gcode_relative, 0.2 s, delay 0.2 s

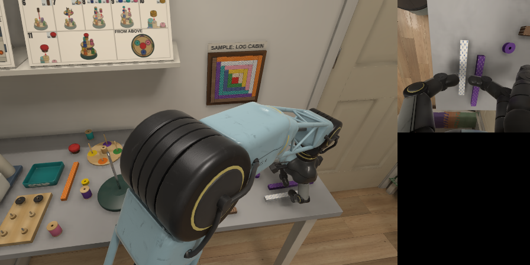R 636 -343 41, 5 3 -100, 90 42 6, 17, tips 0 -21 158, 30 122 159, 0 19 160, -30 125 157. Camera 92 -165 679, 75 19 -63, 25 -97 1

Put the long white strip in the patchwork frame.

G91 G1 X-0.1 Y0.9 Z-9.1 A0.2 B-0.5 C0.0 S16.5
